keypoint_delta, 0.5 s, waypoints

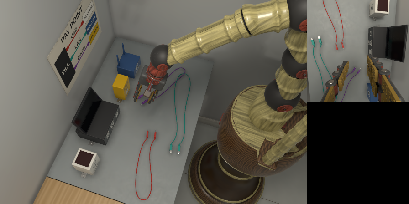R -46 1036 571, -25 97 1, -93 -25 26, 42. Camera 1408, -1 88 47, 100 1 0

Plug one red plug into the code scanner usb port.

R396516479643456496643530478
